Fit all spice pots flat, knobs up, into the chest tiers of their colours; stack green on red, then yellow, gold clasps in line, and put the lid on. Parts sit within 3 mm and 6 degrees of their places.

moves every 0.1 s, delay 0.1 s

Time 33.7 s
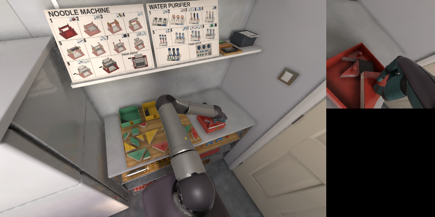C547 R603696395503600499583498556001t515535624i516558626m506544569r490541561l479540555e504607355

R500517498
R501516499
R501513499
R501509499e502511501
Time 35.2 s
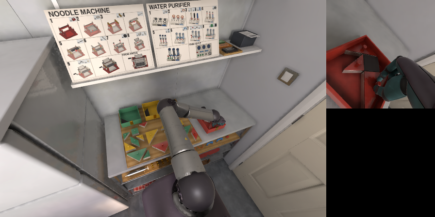C547 R604706395503600500583498556003t515534625i516559626m506544569r490541561l479540555e506614356

R500487499t500493500i499508500m500500502r500500502l500500502
R498475498t500496500i499506500l500499503
R493466496i500503500m500500502
R479466490m500500502r500500502l500499502e478475491
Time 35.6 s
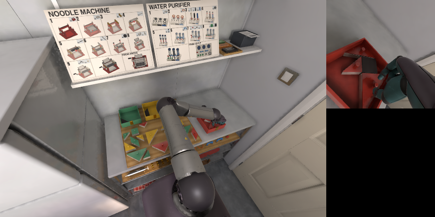C547 R603701395503600500583498556012t515528624i515566626m506544572r490541562l478540557e505611356

R463473484r500500502e464476485
R443485476500500501500r500500502l501500501e448481477
R429494471m500499501l501500501e439483469
R421500467r500499501e434484461
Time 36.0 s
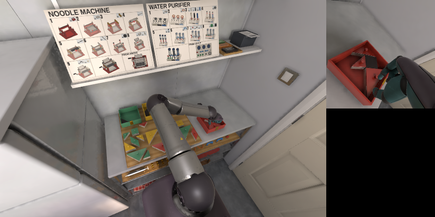C547 R590692390502600500583498556012t515528624i515566626m506544573r490541565l479539559e494603351

R418502466r500499501e435483454
R418504465
R418503465
R418504465
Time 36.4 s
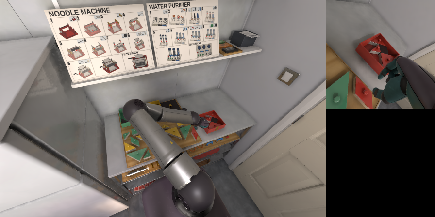C547 R563693379502600500583498556012t515528624i515566626m506543574r490540566l479539559e472597337

R421503465500500501500
R429504469e498441461
R439503474500499502500e528428482
R445502478e544430496
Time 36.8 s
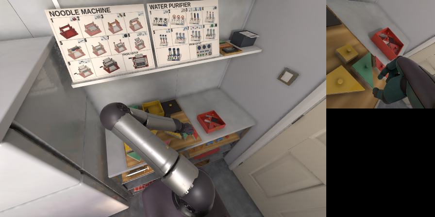C547 R537694369502600500583498555012t515528624i515566626m506543574r490540566l479539559e461584319

R441501477e541443496
R432502472e525461488
R431506470e508479485
R439510473e496494487
